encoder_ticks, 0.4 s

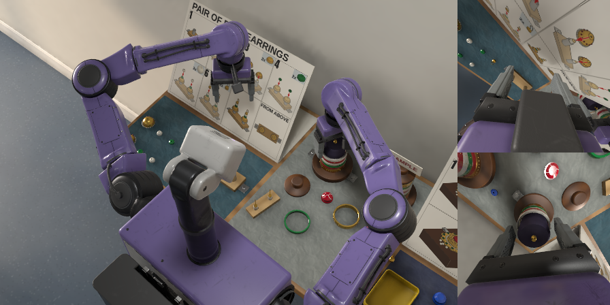R joints 109 3 73 65 -34 -102 27, 547 36 92, 0 0 -100, -89 46 0, 80. L joints 134 65 62 107 -29 -119 122, 461 310 167, 0 0 -100, 68 -73 0, 80. Torso joints 668. Base. Camera -253 -454 1445, 37 42 -83, 68 -73 -7
3289,2083,2882,2790,1657,885,2358,80,3575,2782,2749,3266,1718,691,3440,80,668,0,0,2048

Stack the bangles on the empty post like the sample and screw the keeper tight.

3393,2160,2912,2947,1736,840,2456,80,3574,2782,2749,3266,1717,692,3440,80,669,0,0,2048
